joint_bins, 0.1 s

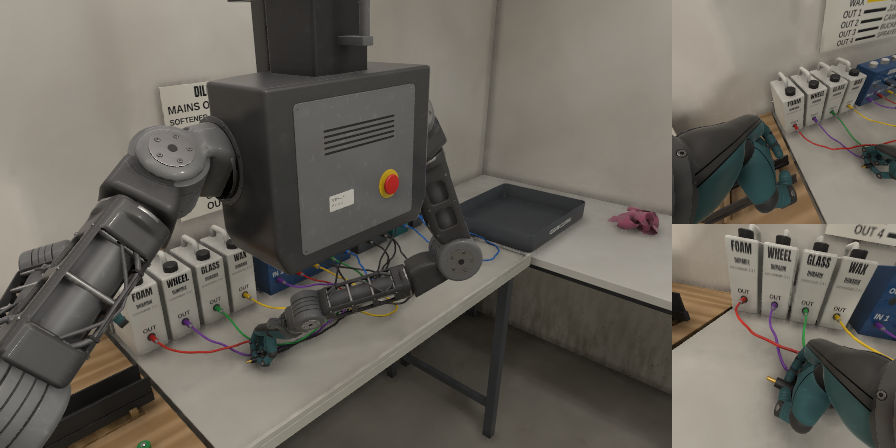R joints -20 20 -48 103 -35 -42 87, 276 -1 4, 6 40 -92, 99 -16 0, 0, tips 18 39 104, 18 61 106, 7 44 68, -10 40 60. L joints -50 51 24 141 60 -57 29, 300 274 249, -20 -41 -89, -98 8 18, 11, tips 17 -29 106, 17 -66 108, 7 -43 74, -10 -40 66. Torso joints 546. Base. Camera -588 515 789, 68 -62 -39, -69 -73 -3

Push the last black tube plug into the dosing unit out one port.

125 126 130 135 126 120 128 0 128 128 128 128 128 128 128 128 128 128 128 128 127 128 129 128 128 128 128 29 128 128 128 128 128 128 128 128 128 128 128 128 128 128 128 128
